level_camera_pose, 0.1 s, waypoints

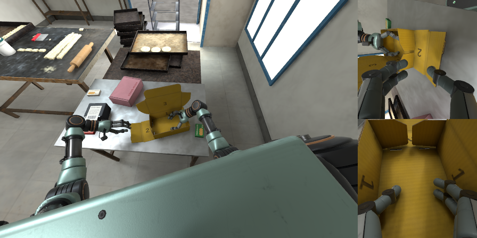R -51 714 391, -71 70 -6, -17 -10 98, 60, tips 0 -39 146, 12 38 147, -12 38 147. L -311 643 316, 76 61 22, -59 79 -17, 35, tips 0 26 145, 12 -25 146, -12 -26 146. Base. Camera 736, 0 86 51, 100 0 0
R487679348429570494483490598060t500500500i500500500m500500500 L422661329576561522441579483035t500500500i500500500m500500500 B500500500

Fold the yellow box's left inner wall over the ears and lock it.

R488683348430571496483488598060t500500501m500499500 L420671329576562522441579482041t500503500i500497500m500498500 B501501500
